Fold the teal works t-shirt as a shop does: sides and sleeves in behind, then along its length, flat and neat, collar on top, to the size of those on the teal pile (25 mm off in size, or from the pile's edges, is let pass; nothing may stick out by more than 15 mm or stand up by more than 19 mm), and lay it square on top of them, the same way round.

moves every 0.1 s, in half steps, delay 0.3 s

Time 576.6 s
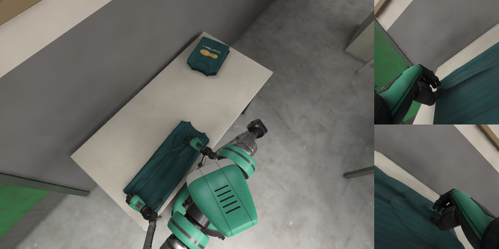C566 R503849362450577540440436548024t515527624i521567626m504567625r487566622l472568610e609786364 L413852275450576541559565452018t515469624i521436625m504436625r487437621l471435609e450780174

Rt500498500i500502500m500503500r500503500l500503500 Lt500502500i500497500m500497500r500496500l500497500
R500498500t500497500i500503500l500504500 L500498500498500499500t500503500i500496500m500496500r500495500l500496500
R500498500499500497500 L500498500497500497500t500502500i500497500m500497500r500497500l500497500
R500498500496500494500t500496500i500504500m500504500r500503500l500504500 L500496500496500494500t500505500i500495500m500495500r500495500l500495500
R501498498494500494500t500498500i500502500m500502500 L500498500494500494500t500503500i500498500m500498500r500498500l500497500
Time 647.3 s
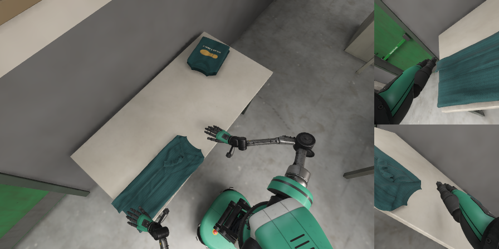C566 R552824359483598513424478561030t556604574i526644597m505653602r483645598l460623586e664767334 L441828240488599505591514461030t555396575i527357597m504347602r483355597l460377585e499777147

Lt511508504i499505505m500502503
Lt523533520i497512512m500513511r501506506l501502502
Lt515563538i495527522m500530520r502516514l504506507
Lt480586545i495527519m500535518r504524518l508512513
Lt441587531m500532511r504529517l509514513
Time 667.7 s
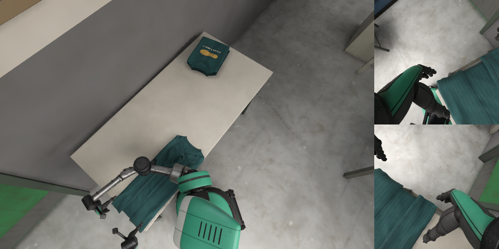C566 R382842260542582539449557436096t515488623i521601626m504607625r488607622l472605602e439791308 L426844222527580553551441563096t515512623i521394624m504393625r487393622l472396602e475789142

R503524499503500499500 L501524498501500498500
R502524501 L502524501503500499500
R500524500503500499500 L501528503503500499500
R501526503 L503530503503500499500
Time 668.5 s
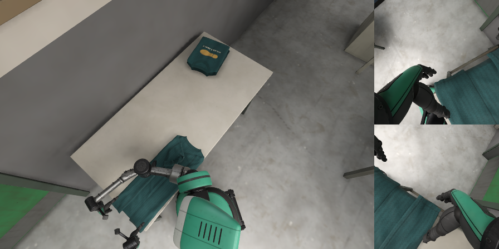C566 R382852260544580541450560438096t515488623i521601626m504607625r488607622l472605602e439796306 L427855223529578555550438561096t515512623i521394624m504393625r487393622l472396602e476795142

R506512506 L506514506
R509506510 L511510510
R514502516e506494525 L515504516
R518500521 L519500524
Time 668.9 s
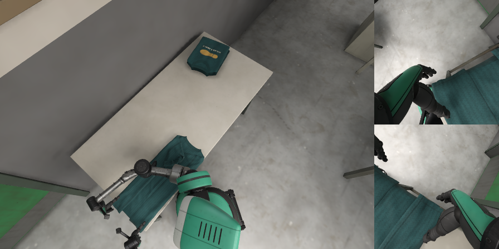C566 R383856261545579542451561438096t515488623i521601626m504607625r488607622l472605602e439797306 L428860224529578556549438561096t515512623i521394624m504393625r487393622l472396602e475797143

R521500525 L522500527
R518500521 L519500524
R514498516r500499500 L514498516t500499501i500501501m500501500r500501500l500500501
R507494509 L507492509t500500501i500501500
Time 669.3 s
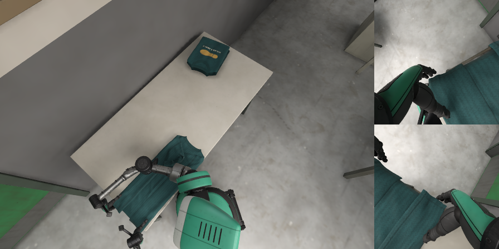C566 R387857266545579542450561438096t515488623i521601626m504607625r488607622l472605602e441797313 L432861229529578556549438561096t515512623i521394624m504393625r487393622l472396602e475797144

R504488506t500501500i500503499m500499500r500499500l500499500 L505484504
R501484503 L501476503t500499500
R502482501499500502500m500498500r500499500l500499501 L501472503499500502500i500498499m500502500r500501500l500501501
R502482501t500501500r500499500 L502472501
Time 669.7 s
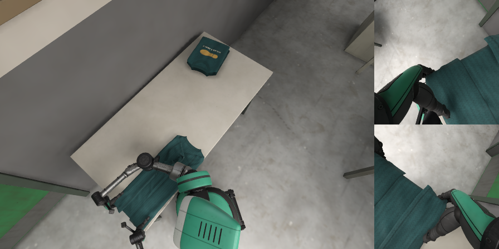C566 R388856268545579542451561438096t515488623i521601626m504606625r488606622l472604602e442796316 L433859231529578556549438561096t515512623i521398625m504394625r487394622l472396602e474797145

R502484501497500501500t500502501i500501500m500497500r500498500l500499501 L502476501497500501500t500498501i500498500m500503500r500502500l500502501
R500486500497500501500r500498500 L500478500497500501500r500502500
R500486500t499503501i500499500m500497500r500498500 L500480500497500503500t500497501i500499500m500503500r500502500l500501501e497482503
R500488500499500502500t500507501i500499500m500499500r500495500l500496502 L500482500t500493501m500501500r500506500l500502501
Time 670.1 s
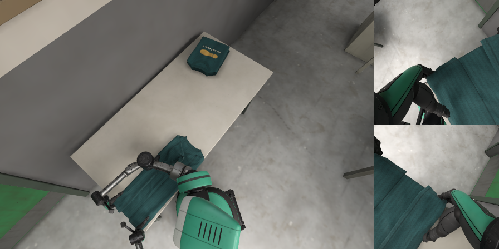C566 R389852268544580541450560438096t516490623i521602625m504604625r488605622l472603603e443795317 L433854231528579555550439562096t515511623i521400626m504396625r487395622l472398604e474795145

R500488500t500511502i500498501m500498501r500495500 L500484500497500501500t500498500m500501500r500502500l500499499
Rt500499500i501500500m500499500r500499500l500499500 L500490500497500501500i500501500
Ri500499500r500502500 Lr500498500l500498499
Ri500500499l501501500 L502498501l500501501
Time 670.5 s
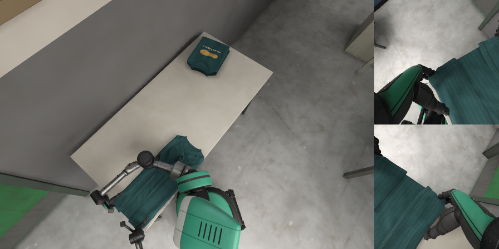C566 R389850268543581541449559437090t515497625i521601625m504602625r488600622l472600605e443794318 L433850231527580553551441563091t515505625i521399626m504398625r487400622l472401605e473792145

Ri500501500l500501500
Ri500501500 Ll500500501
L500500500
hold
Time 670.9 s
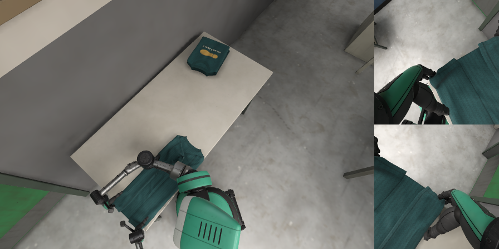C566 R388850268543581541449559437094t515492624i521601625m504601625r488601622l472601604e443794318 L433850231527581553551442563091t515507624i521403627m504398625r487398622l472400605e473791146

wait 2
R499500497498500499500t500503500i500497500m500498500r500498500l500498501 L501500498t500498500m500503500r500502500l500501500
R499502496t500505501r500494500l501495502 Lt500495500i500498498m500505500r500504500l500502501
R498502495497500501500t500501500i500499500m500498500r500498500l500499501 L499502497m500505500r500504500
R498502495t500504500i500496500m500495500r500495500l500499501 L497502497t499495500i500500498m500505500r500504500l500502501
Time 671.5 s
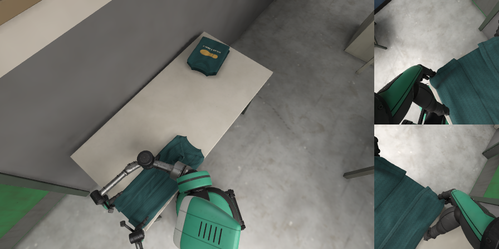C566 R388850268543581540449559437093t515493624i521600626m504601625r488601622l472601604e443794318 L433850231527581553551442563090t515507624i521403627m504399625r487399622l472401605e473791146

Rm500495500l500498501 L497502497i500498499m500501500r500503500l500501500
R499502497i500496500m500495500r500496500l500498501 L497502497t500492501i500497499m500502500r500503500
R497502497t500503499i500496499m500495500r500496500l500496502 Lt500497500i500498499m500502500l500502501
Rt500503500i500496500m500495500r500495500l500496502 L499500496499500502500t500495500i500505499m500505500r500505500l499503501
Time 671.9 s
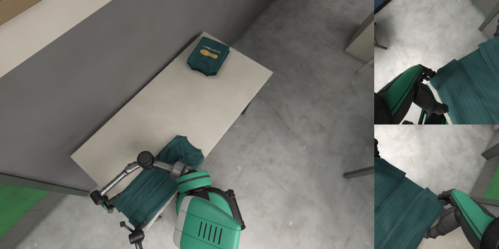C566 R388850267543581539449558436083t515498625i521595626m504596625r488595622l472597606e443795318 L433850230527581553551442563081t515501624i521404626m504405625r487404622l473405607e473792145

R499500497t500504500i500496500m500495500r500495500 L499502496i500510499m500505500
R499500497t500505500i500494500m500495500r500495500l500496501 L497502497t500496500i500511500m500505500r500505500l500504501
R497502497497500501500m500495500r500496500l500497501 L497502497t500497500i500505500m500505500r500505500
R497502497t500504500i500495500m500495500r500495500l500495500 L497500497t500497500i500501500m500501500r500506500l500504500
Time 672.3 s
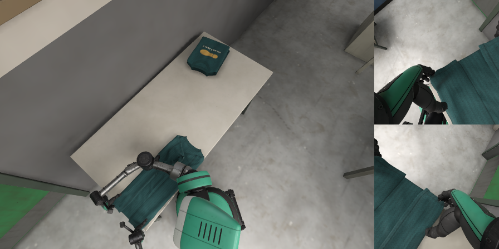C566 R387851266543581539449558436074t515502625i521591625m504590625r488590622l472592608e442795317 L432851229526581553551442563072t515495624i521408625m504409625r488408622l472410609e474792145

R499502497t500504500i500496500m500496500l500496500 L497500497t500490500i500504500m500502500r500506500
R499500496t500504500i500495500m500495500r500495500l500495500 L497500497497500501500t500496500i500505500m500504500r500503500l500504500
R498500495t500504500i500496500 L499502496t500496500m500505500r500504500l500503500
R497500497t500504500i500495500m500495500r500495500l500495500 L499502497t500497500i500505500m500505500r500505500l500505500
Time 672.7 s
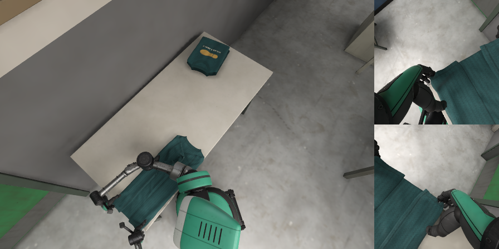C566 R387851266543582538449557436063t515507625i521585625m504584625r488585622l472586609e442795316 L432851229526581553551442563063t515491624i521413625m504412625r488415622l472414609e474792145

R499502497499500502500t500504500i500496500 L497502497i500505500m500505500r500505500
R499502497t500504500i500495500m500495500r500495500l500495500 L497502497t500496500i500505500m500505500r500505500l500505500
R499502497t500504500i500496500m500496500 L499502497t500496500i500505500m500505500r500504500l500503500
R497502497t500504500i500495500m500495500r500495500l500495500 L499502497i500505500m500505500r500505500l500505500
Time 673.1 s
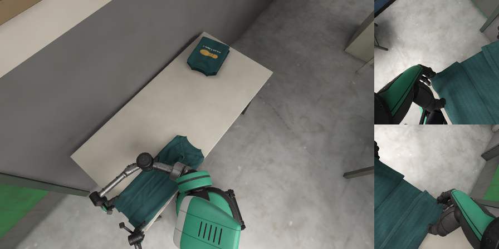C566 R386852265542582538449557435052t515512625i521579625m504579625r488579622l472580609e442795316 L431852228526582552552443564051t515485624i521420625m504418625r488420622l472419609e474792145

R497504497t500505500l500497500 L498502495499500502500t500496500i500505500m500505500r500504500l500503500
Rt500505500i500495500m500495500r500495500l500495500 L498502495t500496500i500505500m500505500r500505500l500505500
R499502497497500501500t500505500 L499502497t500496500i500504500m500505500r500504500
R497502497t500505500i500495500m500495500r500495500l500495500 L499504497t500496500i500505500m500505500r500505500l500505500
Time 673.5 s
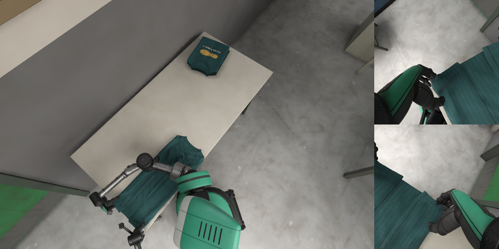C566 R386852264542582538448556435042t515516625i521574625m504574625r488574622l472576609e442796315 L430852227526582552552443564041t515481624i521426625m504425625r488426622l472424609e474792144

R497504497t500505500 L497504497498500499500t500496500m500505500
R498504495t500505500i500495500m500495500r499495500l500495500 L498502495i500502500m500501500r500505500l500505500
Rt500505500 L497502497t501491498i500505499m500502499r500505500l500505500
R499502497t500505500i500495500m500495500r500495500l501495500 L497502497499500502500t500496500i500505500m500505500r500505500
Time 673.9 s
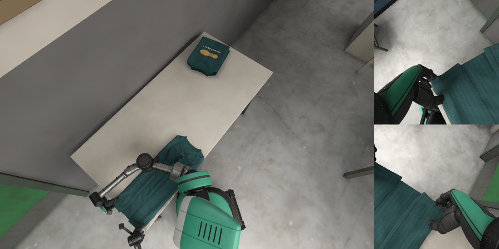C566 R385853264542583537448555435031t515522625i521568625m504569625r488569622l472571609e441796314 L430853226525582551552444564030t515476625i521431625m504431625r488431622l472429609e474793144

R499502497t500505500 L499502497t500496500m500505500l500503500
R497502497499500502500t500505500i500495500m500495500r500495500l500495500 L499502496i500504501r500504500l500504500
R497502497t499505500 L498504495t500497500i500504500m500505500
R499502497t499505500i500495500m500495500r500495500l500495500 L497504497t500496500i500506500r500505500l501505500
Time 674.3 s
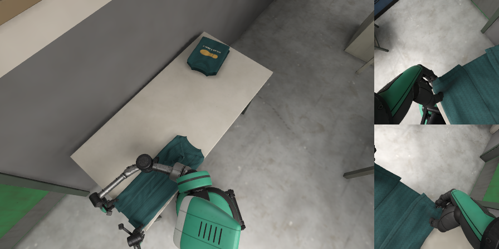C566 R385854263542583537448555435019t516529625i521563625m504563625r488563622l473565609e441796313 L429854226525583551552444565019t515471624i521437625m504436625r488437622l472435609e474793144

R499502497t500506500i500496500m500496500 L497502497m500505500
R497502497t500506498i500497499m500498499r500494500l500494500 L497502497497500501500t499496500i500506500m500505500r500505500l500505500
R498502495t501514495i500493497m500496498r500494500l500494500 L497502497t499496500i500506500m500505500r500506500l500505500
R498502495497500501500t502521492i500489496m500494497r500494500l500495500 L499502497t500495500i500507500m500505500l500505500
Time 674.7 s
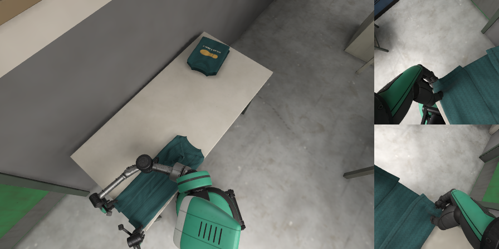C566 R384855262541583537448555435011t515533625i521559626m504559626r487559622l472560609e441797313 L429854225525583551552444565012t516467624i521442626m504440625r488441622l473440609e474793144

Rt502520493i499489497m500494498 Lt500495500i500507499m500505500r500506500l500505500
R500500500 Lt500494500i500508498m500505500r500506500l500505500
Rt502518493i499490496 Lt500493500m500505500r500506500l500505500
Ri500489496m500494498r500499500l500499500 Lt500493499m500506499l500504500
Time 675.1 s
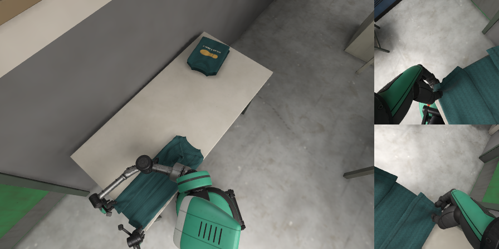C566 R383855261541584536447554434003t515539623i521556625m504557624r487552622l472554609e441797312 L428855224525583550553445565004t515465625i521446627m504446626r488448622l472445609e474793144

Rt502519493 Lt501491498m500502499
Rt502519492 Lt502482494i499510496m500504497
Ri499488496r500499500l500499500 Lt502475490i498514494m500506496
Lt503472489i498516493m500508496
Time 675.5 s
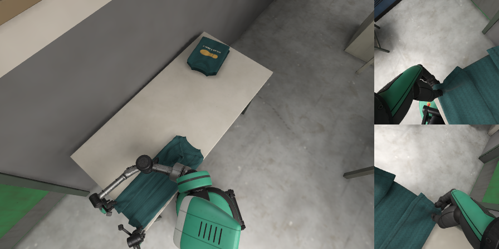C566 R383855261541584536447554434002t515539624i522556625m504556625r487551622l472553609e441797312 L428855224525583550553445565000t515464626i521448626m504448626r488453622l472451609e474793144

Rt502520492
Rm501493497
Rl500499500
Rr500499500
hold
R501488503 L502488501
R503474503 L503476503499500502500
